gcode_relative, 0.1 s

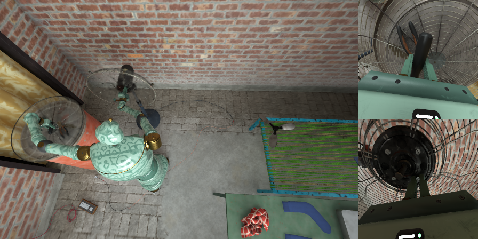R 715 16 1058, 98 -22 4, 1 23 97, 9. L 402 684 1083, 0 0 -100, 1 100 0, 26. Base. Camera -298 -416 2359, 40 -3 -91, -17 -98 -4

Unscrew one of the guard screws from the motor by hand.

T1 G91 G1 X0.0 Y0.0 Z0.0 A5.5 B-1.2 C0.1 S0.0
T2 G91 G1 X0.0 Y0.0 Z0.0 A0.0 B0.0 C0.0 S0.4
